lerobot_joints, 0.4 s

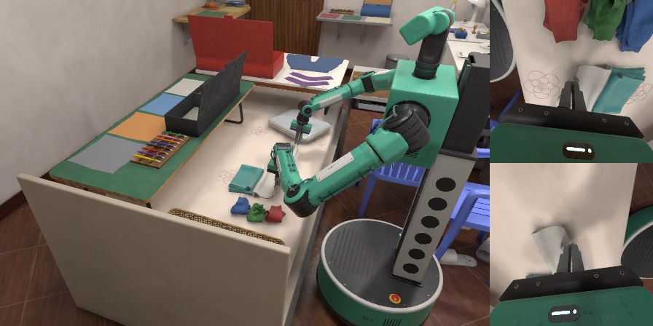R joints 47 55 -73 91 69 -63 -58, 565 -351 113, 9 13 -99, -100 -4 -9, 4. L joints 46 25 -75 94 49 -77 -24, 541 50 115, 10 -14 -98, 99 5 10, 4. Torso joints 548. Base. Camera 149 1324 1150, 33 -75 -57, -91 -41 0
{"right_j1.pos": 46.8, "right_j2.pos": 55.3, "right_j3.pos": -72.7, "right_j4.pos": 91.0, "right_j5.pos": 68.7, "right_j6.pos": -63.1, "right_j7.pos": -57.7, "right_grip.pos": 4, "left_j1.pos": 46.1, "left_j2.pos": 25.5, "left_j3.pos": -74.6, "left_j4.pos": 93.7, "left_j5.pos": 48.8, "left_j6.pos": -76.7, "left_j7.pos": -23.5, "left_grip.pos": 4, "t1.pos": 548.0, "forward.pos": 0.0, "left.pos": 0.0, "turn_left.pos": 0.0}

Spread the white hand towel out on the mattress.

{"right_j1.pos": 42.5, "right_j2.pos": 56.8, "right_j3.pos": -74.0, "right_j4.pos": 93.2, "right_j5.pos": 66.5, "right_j6.pos": -59.9, "right_j7.pos": -55.8, "right_grip.pos": 4, "left_j1.pos": 42.7, "left_j2.pos": 26.1, "left_j3.pos": -77.3, "left_j4.pos": 95.3, "left_j5.pos": 46.2, "left_j6.pos": -74.8, "left_j7.pos": -20.7, "left_grip.pos": 4, "t1.pos": 548.5, "forward.pos": 0.0, "left.pos": 0.0, "turn_left.pos": 0.0}
